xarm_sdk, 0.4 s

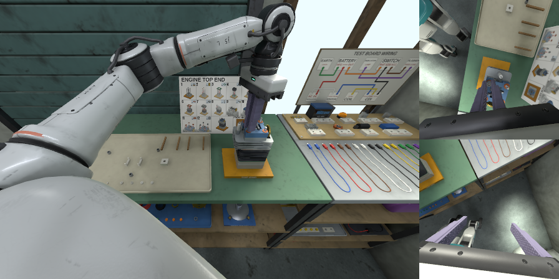R 405 -302 299, 0 0 -100, 0 -100 0, 128. L 522 145 233, 0 0 -100, 56 83 0, 12. Base. Head 34 42. Camera 139 47 506, 62 42 -67, 56 -83 0
right.set_servo_cartesian([404.7, -302.4, 298.5, -179.9, 0.0, -0.1])
right.set_gripper_position(850)
left.set_servo_cartesian([522.4, 145.4, 232.6, -179.7, -0.1, 145.6])
left.set_gripper_position(82)
base.move(0.0, 0.0, 0.0)
head.move(34.0, 41.9)

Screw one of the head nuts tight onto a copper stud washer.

right.set_servo_cartesian([404.8, -302.3, 298.6, -179.9, 0.0, -0.1])
left.set_servo_cartesian([522.4, 145.5, 231.6, -179.8, -0.1, 147.6])
left.set_gripper_position(181)
base.move(0.1, 0.1, 0.0)
